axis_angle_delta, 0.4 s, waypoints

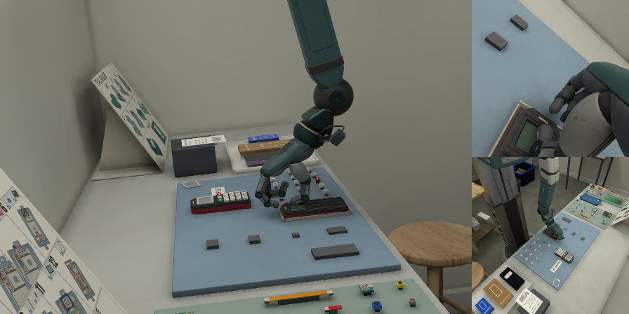R 464 58 827, -3 4 -100, 100 4 -3, 10, tips 18 29 106, 17 65 108, 6 43 74. Camera 462 1191 1249, 8 -96 -26, -99 -5 -9

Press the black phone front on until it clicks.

position: 0.0 0.0 1.0; rotation: 0.06 0.99 0.15 0.1; thumb: 0.0 0.0 0.0; index: 0.0 0.0 0.0; middle: 0.0 0.0 0.0
